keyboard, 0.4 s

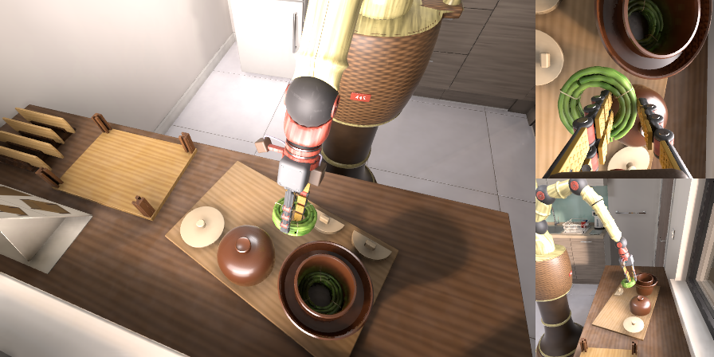R 13 542 271, -13 96 -26, -43 -29 -85, 32. Base. Camera 1536, -5 82 58, 100 7 0

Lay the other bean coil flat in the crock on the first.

> d34 r43 s77 k8 q5 j3 x32
